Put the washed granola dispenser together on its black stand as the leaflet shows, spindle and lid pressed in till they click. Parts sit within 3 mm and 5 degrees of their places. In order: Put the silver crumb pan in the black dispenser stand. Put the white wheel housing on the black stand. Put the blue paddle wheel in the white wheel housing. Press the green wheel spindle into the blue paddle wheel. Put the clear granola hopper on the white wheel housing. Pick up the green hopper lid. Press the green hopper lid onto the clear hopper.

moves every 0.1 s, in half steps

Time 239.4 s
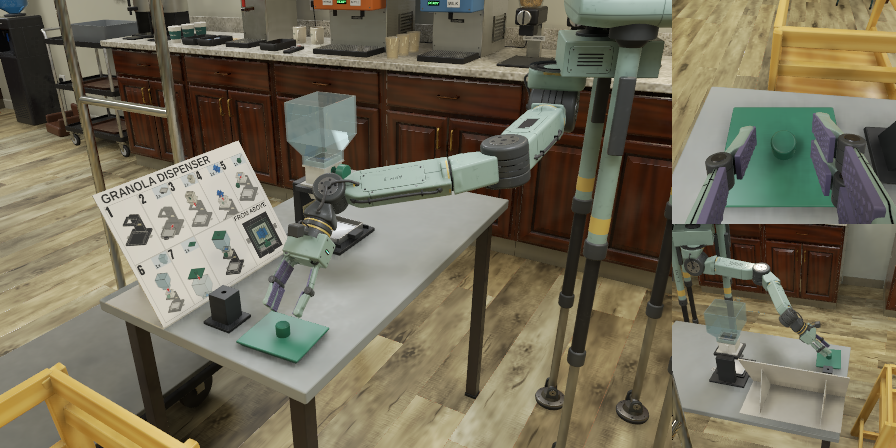C525 R468654488463564433412500548050e581601535

R494540485
R494528489
R496514495
hold
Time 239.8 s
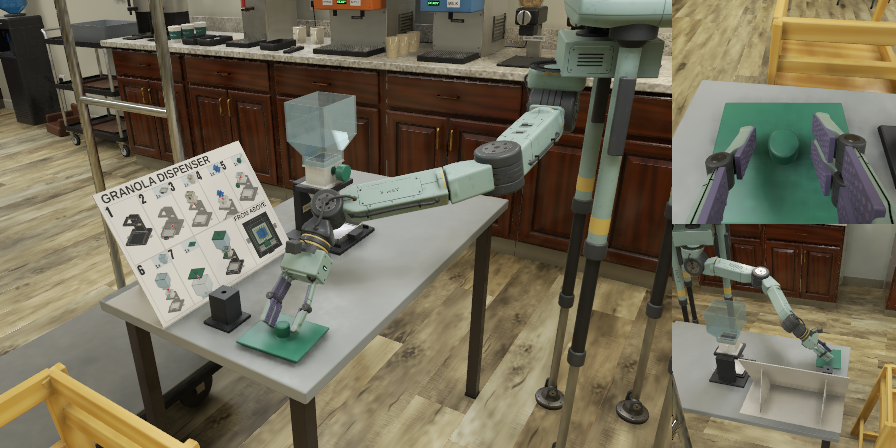C525 R467661486463564432412500548050e579605536

hold
R502498499500500500460
R502500499500500500460
R500500500500500500460
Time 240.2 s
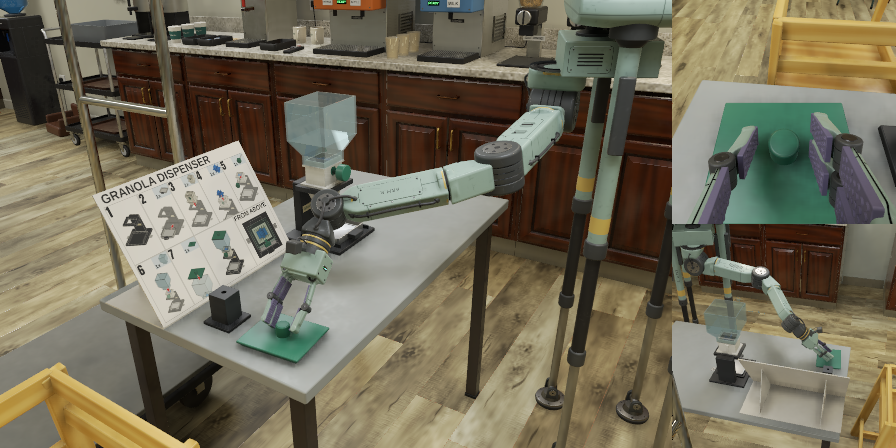C525 R467660486463564432412500548044e579605536

R500500500500500500460
R500500500500500500460
hold
hold
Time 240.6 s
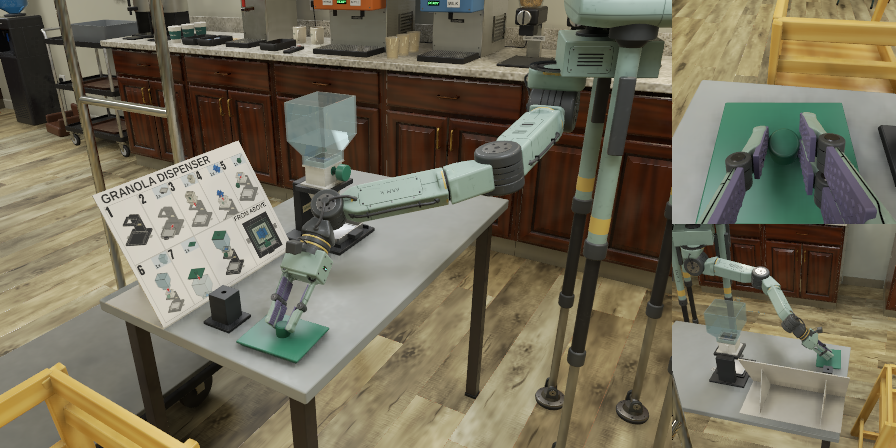C525 R467660486463564432412500548027e579605536

hold
R500498500
R500490500
R500480500
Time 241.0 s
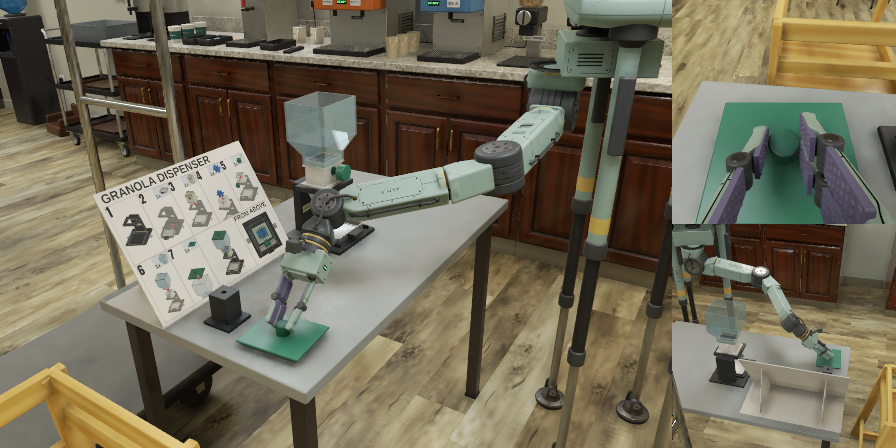C525 R467660486463564432412500548027e579605536

R500466500
R498458501
R498462501
R500468500
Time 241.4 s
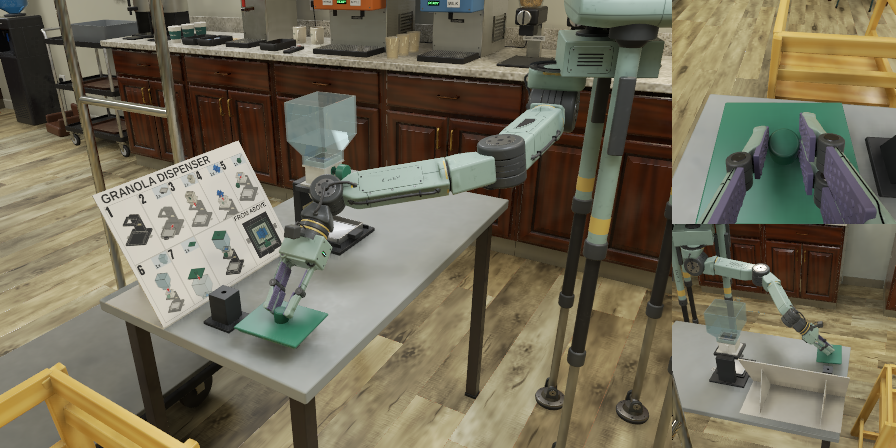C525 R467652486463564432412500548027e579601535

R500484500
hold
hold
R500500500
R501498502
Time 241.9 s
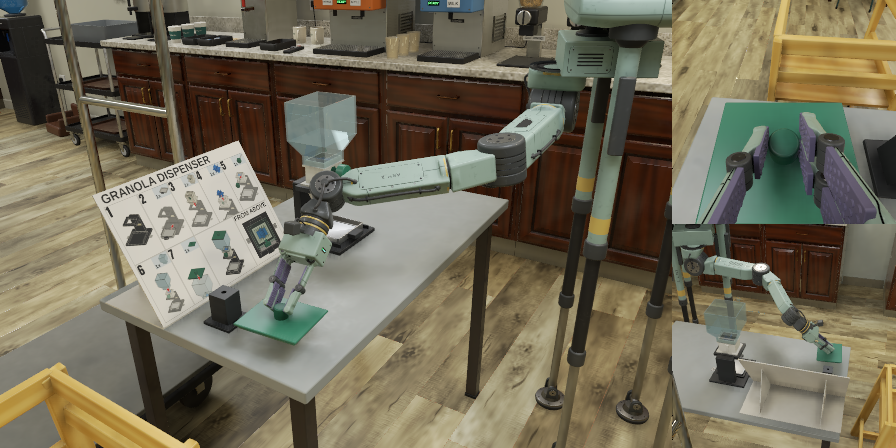C525 R467650486463564432412500548027e579600535

R503486510
R504470522500502500500
R509448538500510500500
R512430550500518500500
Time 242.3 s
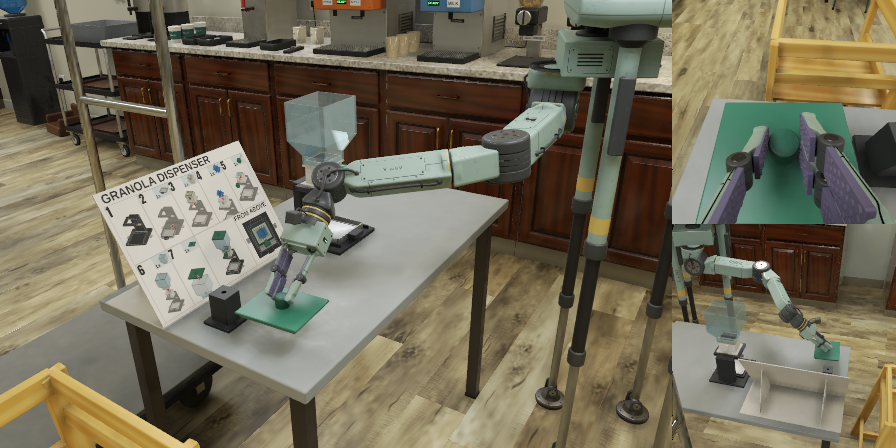C525 R468645490461563433414500551027e582597533

R514418559500526497500e544444475
R513412565502532499500
R511410569500536500500
R513414568500536500500
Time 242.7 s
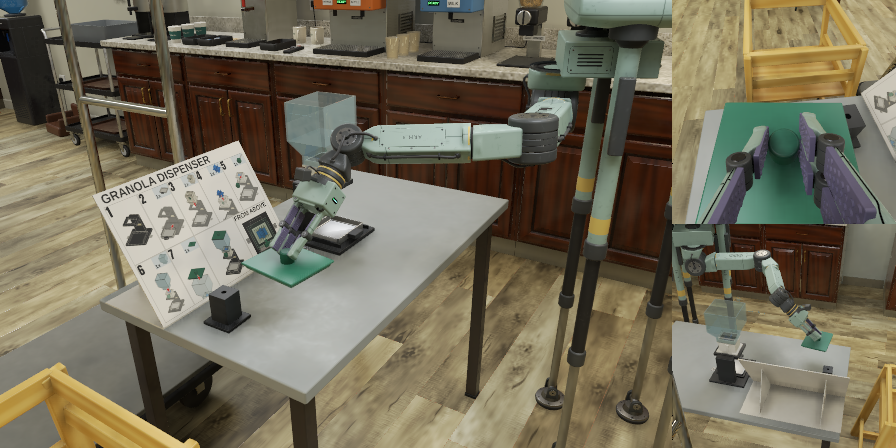C525 R471627504448563443427500568027e593586528

R511412569502538499500
R513412568502538499500
R514412569500538500500
R515410571500538500500
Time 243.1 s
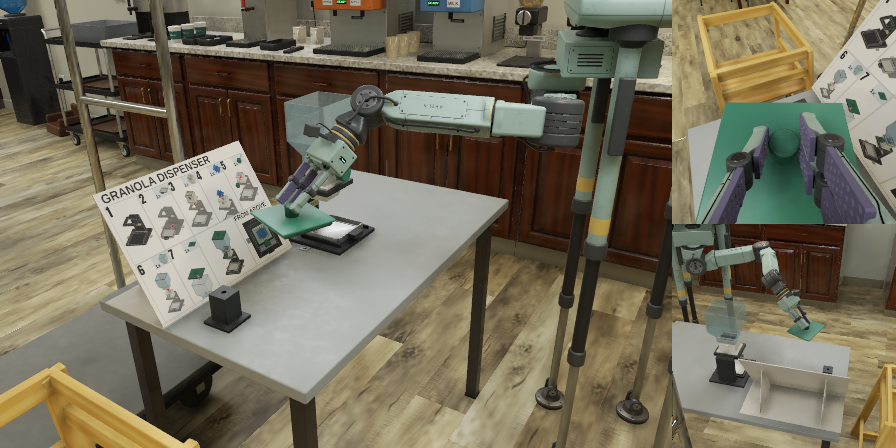C525 R473609518435564459447500585027e602578526

R513410572500538500500
R513412572500538500500
R513412572500538500500
R515412574503540500500
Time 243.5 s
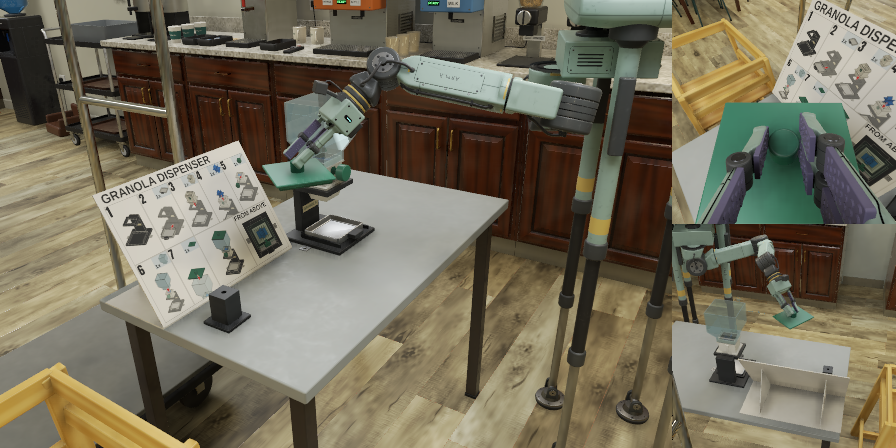C525 R476591533427564477471501596027e607571526

R513412575503540500500
R513418575500540500500
R514422579500540500500
R515428584500540500500
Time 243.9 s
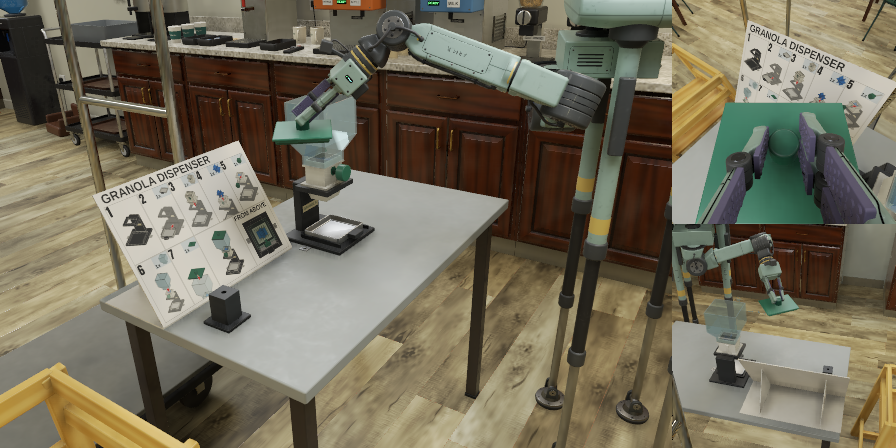C525 R479574549423564499499501600027e608568527

R516440585500538500500
R513452592501540502500
R514468597503540500500
R515482601502540499500
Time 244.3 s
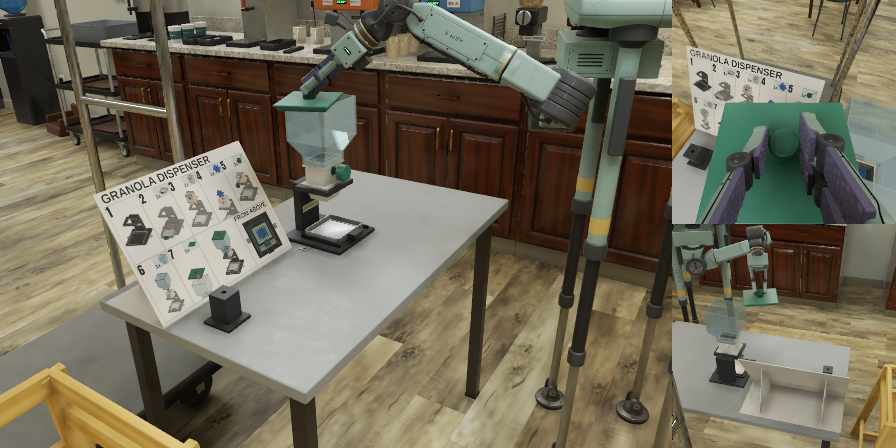C525 R482564568426564520527500596027e603568528

R514496604500538500500
R514506607500538500500
R514512604500532500500
R514514597502524499500
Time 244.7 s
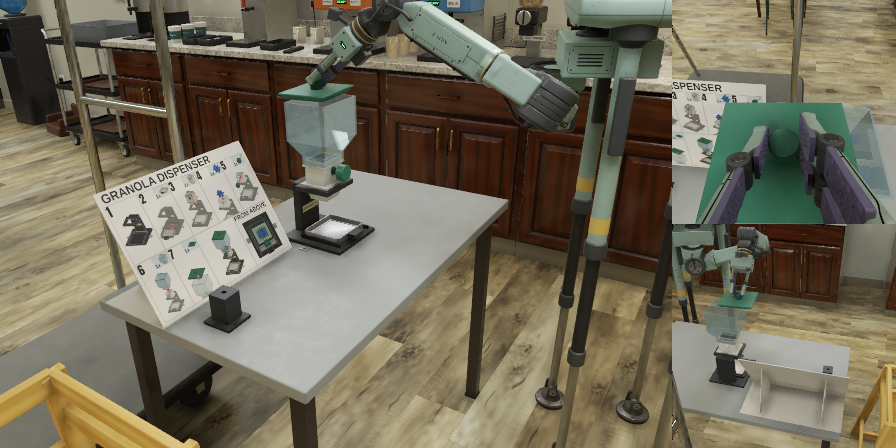C525 R485565590434565538551501586027e595570530

R510514574500514500500
R506510548500506500500
R503504525
hold
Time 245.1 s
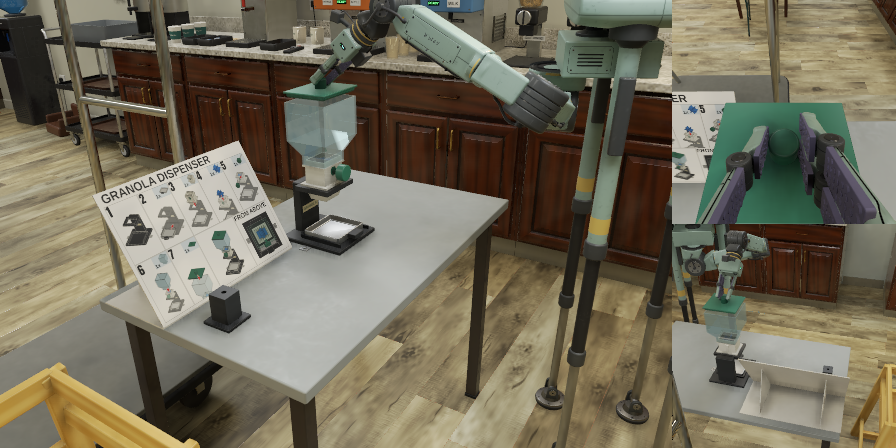C525 R486567602437565543556500583027e592570532

hold
hold
R499504498501500502500
R496510498
R496514498503500500500
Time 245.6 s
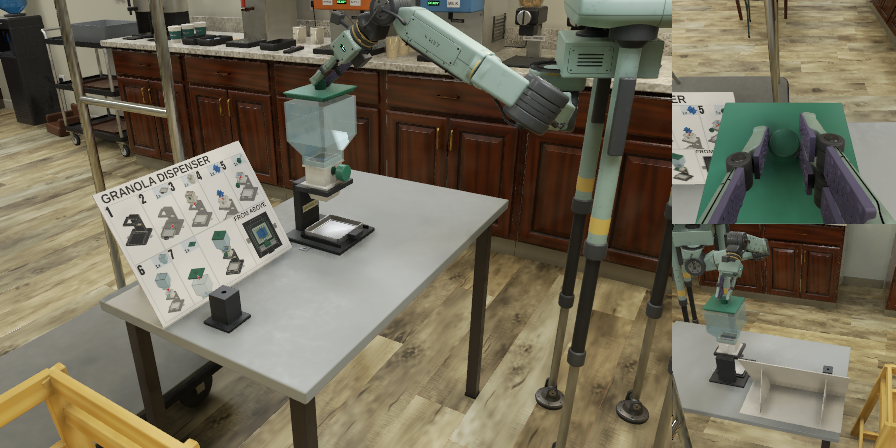C525 R486568601436564543556500583027e592571531

R499516498
R502516499
R500514500
R500508500
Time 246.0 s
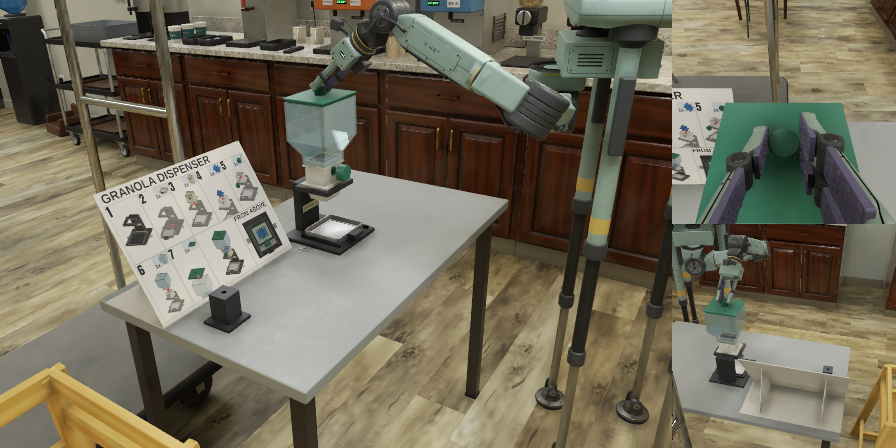C525 R486571601436564544556499583027e593573530

hold
hold
R500506500
R500514500
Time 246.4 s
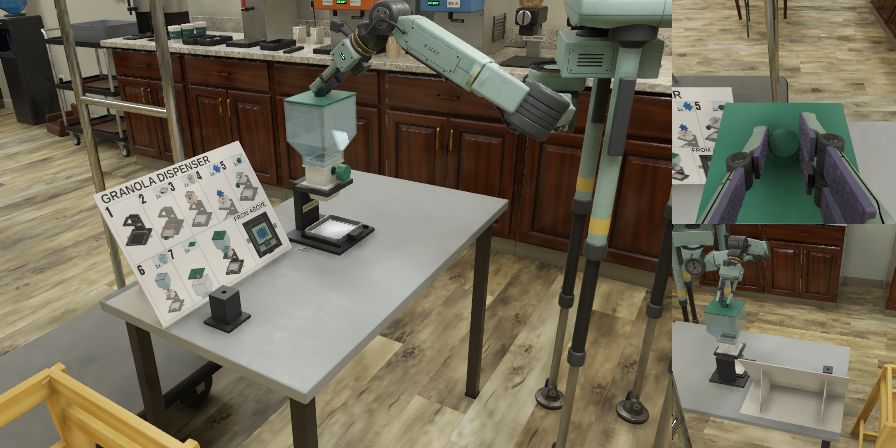C525 R486572601436564544556499583027e593574530

R499518498
R499524498
hold
R497524500
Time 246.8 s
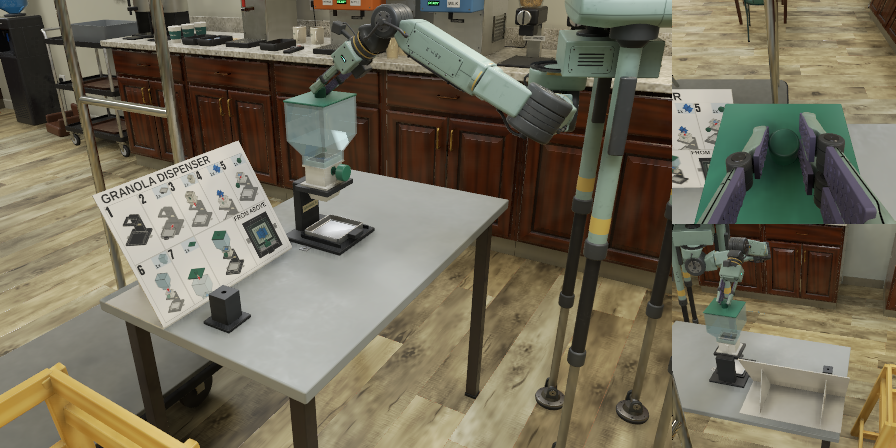C525 R486572601435562544556500583027e593575530

hold
hold
R497516500
R497510500
R497502500
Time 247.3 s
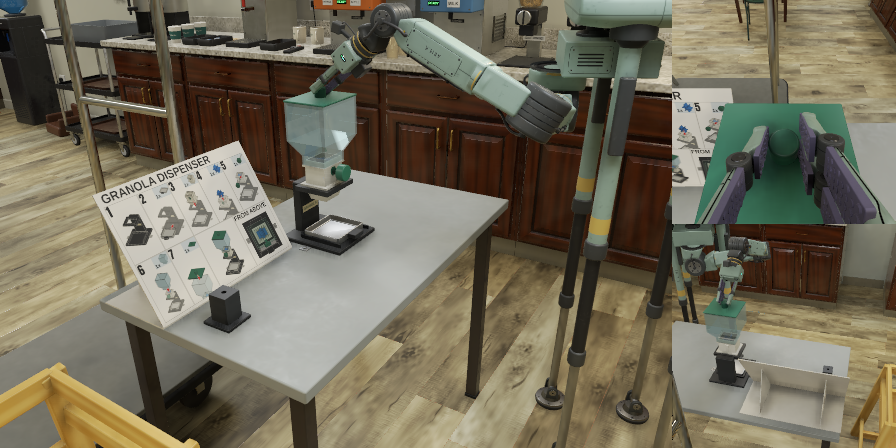C525 R486572601436563544556500583027e593575530

R499496498
R499494498
hold
hold
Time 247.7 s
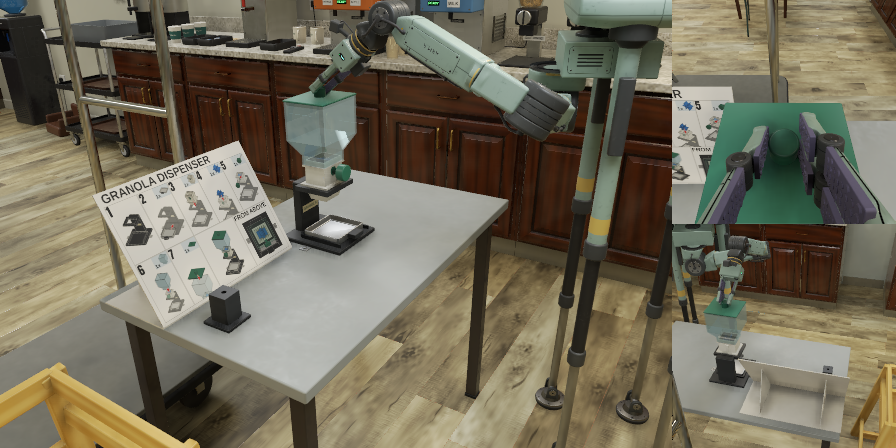C525 R486572601437564544556499583027e593574530

hold
hold
R500500500
R500502500500500500515
hold
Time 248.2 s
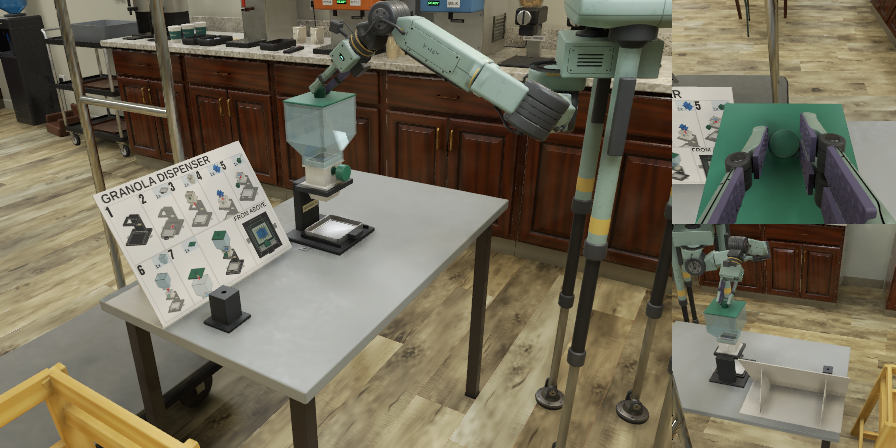C525 R485572601437564544556499583028e593574530

hold
hold
hold
hold
R502498499500500500538
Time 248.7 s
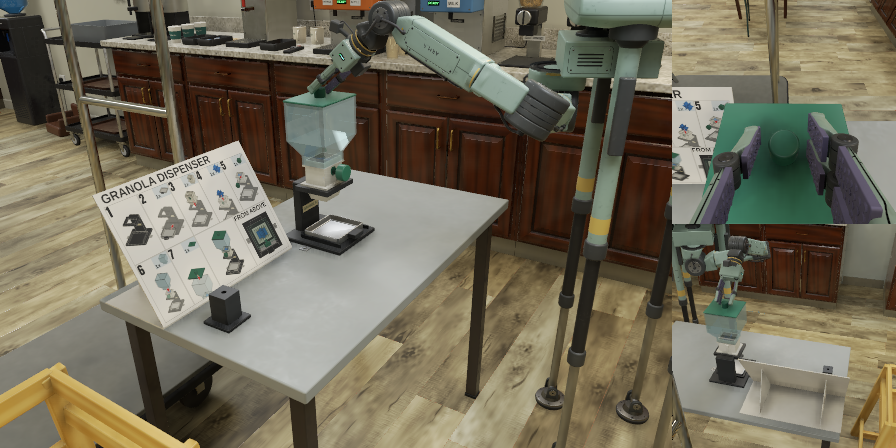C525 R486572601437564544556499583042e593574530

R506486495
R516472488
R538462474
R561460458
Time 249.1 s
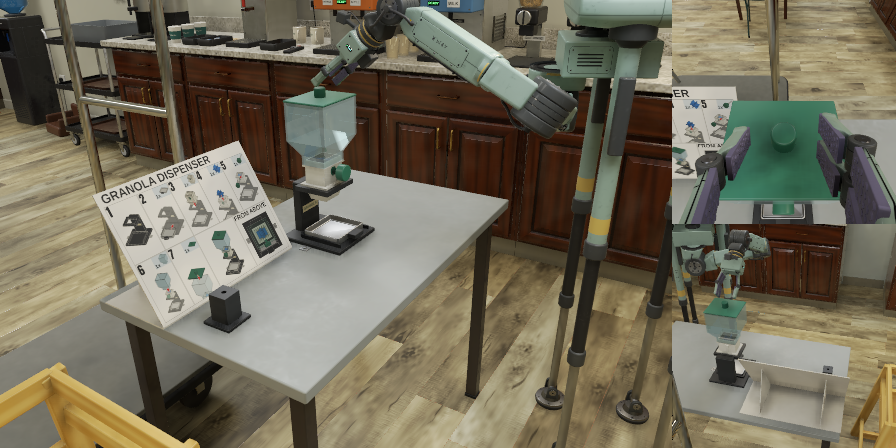C525 R491566597436564543556500583065e596572529

R577468446
R586478439500500500500
R586490439
R580496443
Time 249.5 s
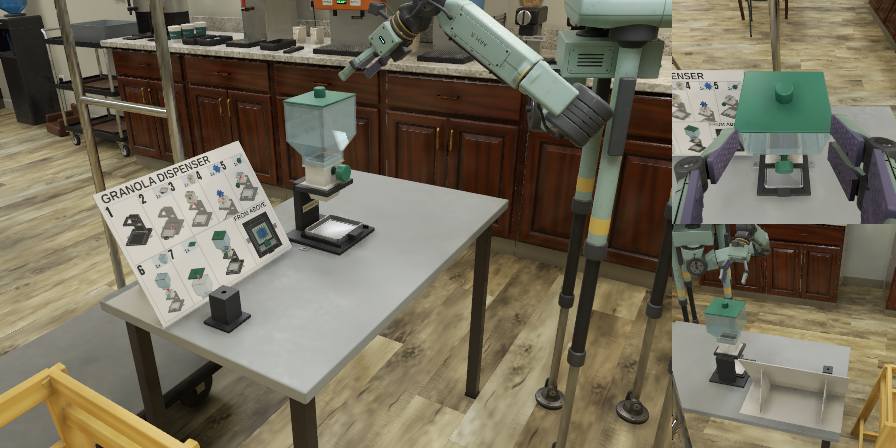C525 R509562585436563543556500583080e611575524

R564498455
R545500470
R522502486
R506502495
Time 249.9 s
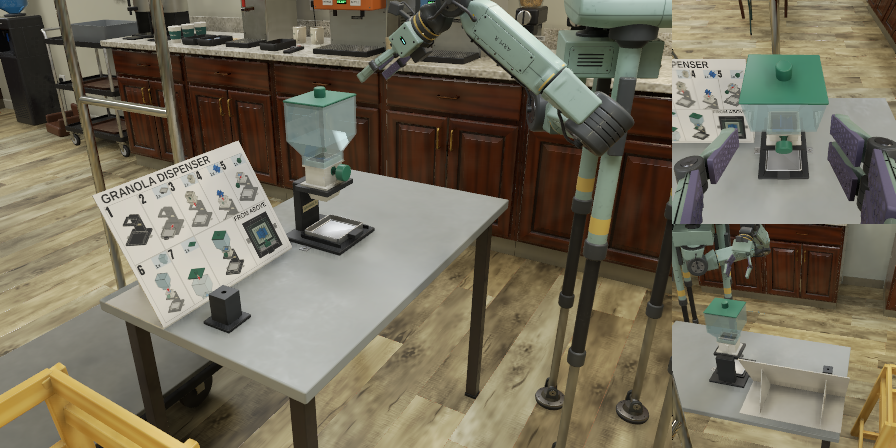C525 R517562580436564543556500583080e620579522

hold
hold
hold
hold
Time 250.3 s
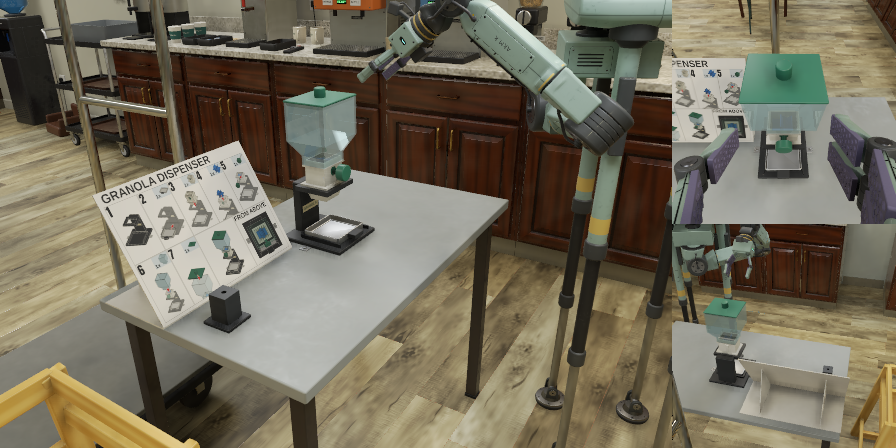C525 R517562580436564543556500583080e620579522

hold
hold
hold
hold
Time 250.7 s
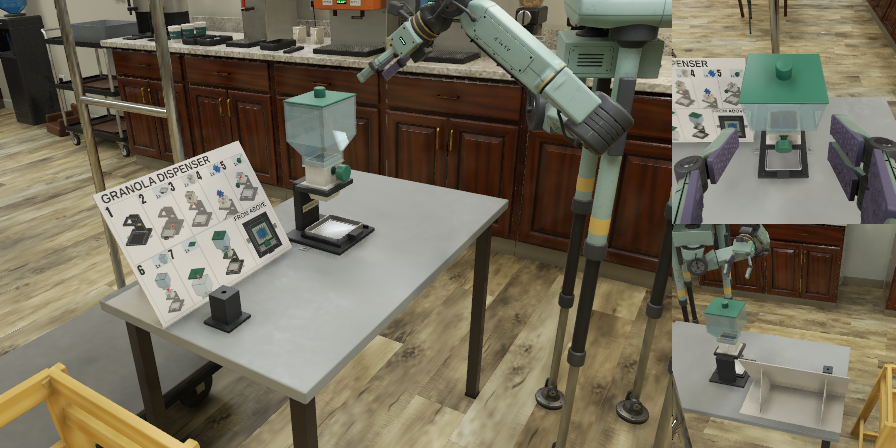C525 R517562580436564543556500583080e620579522

done
